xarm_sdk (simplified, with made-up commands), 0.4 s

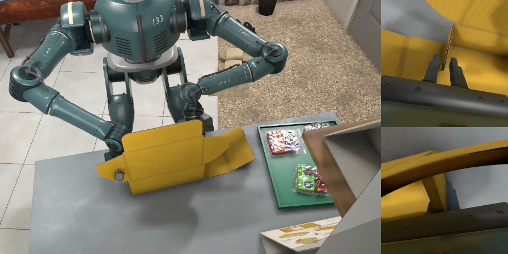R 493 -117 774, 0 0 -100, 6 -100 0, 9. L 482 129 814, 62 2 -78, 4 -100 0, 22. Base. Camera 1147 -24 1824, -61 11 -79, 19 98 -1
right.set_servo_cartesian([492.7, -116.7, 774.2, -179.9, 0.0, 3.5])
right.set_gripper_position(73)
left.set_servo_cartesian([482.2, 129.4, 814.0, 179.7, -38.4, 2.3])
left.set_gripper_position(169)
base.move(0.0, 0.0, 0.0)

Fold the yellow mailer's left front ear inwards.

right.set_servo_cartesian([492.8, -116.7, 770.1, -179.8, 0.0, 3.5])
right.set_gripper_position(3)
left.set_servo_cartesian([463.0, 129.4, 840.4, 180.1, -38.0, 2.5])
base.move(0.0, 0.1, 0.0)
